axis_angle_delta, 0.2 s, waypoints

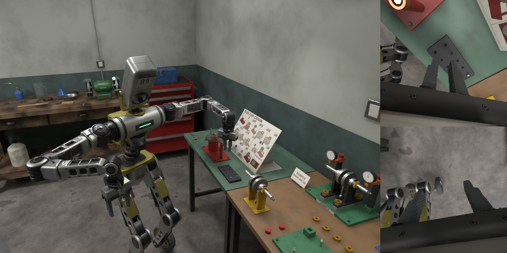R 330 -321 132, 0 0 -100, 0 -100 0, 70. L 362 401 137, -1 0 -100, 98 19 -1, 19. Base. Camera 1132 -723 850, -64 67 -39, 73 69 -2

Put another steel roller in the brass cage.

right position: 0.0 0.0 0.0
left position: 4.8 -2.2 -1.7; rotation: -0.03 -0.04 1.00 6.5
base: 0.0 0.0 0.0
